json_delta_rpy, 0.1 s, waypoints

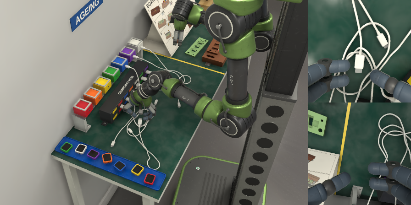R 338 -288 157, 8 1 -100, -15 99 0, 23, tips 0 -21 129, 12 19 130, -12 19 130. L 398 122 45, 5 1 -100, 98 21 5, 26, tips 0 22 130, 12 -21 131, -12 -21 131. Base. Camera 36 1174 1292, 19 -67 -72, -96 -27 0

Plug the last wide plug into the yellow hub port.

{"right": {"rotation": {"roll": 0.0, "pitch": 0.1, "yaw": -0.6}, "thumb": {"thumb_x": 0.0, "thumb_y": -0.8, "thumb_z": 0.4}, "index": {"index_x": 0.0, "index_y": -0.1, "index_z": 0.1}, "middle": {"middle_x": 0.0, "middle_y": -0.3, "middle_z": -0.1}}, "left": {"position": {"x": 2.4, "y": -4.1, "z": -30.6}, "rotation": {"roll": -0.2, "pitch": -1.0, "yaw": -1.0}, "grip": 0.18, "thumb": {"thumb_x": 0.0, "thumb_y": -3.0, "thumb_z": -1.5}, "index": {"index_x": 0.0, "index_y": 2.0, "index_z": -1.0}, "middle": {"middle_x": 0.0, "middle_y": 2.0, "middle_z": -1.0}}, "base": {"forward": 0.5, "left": -0.2, "turn_left": 0.0}}
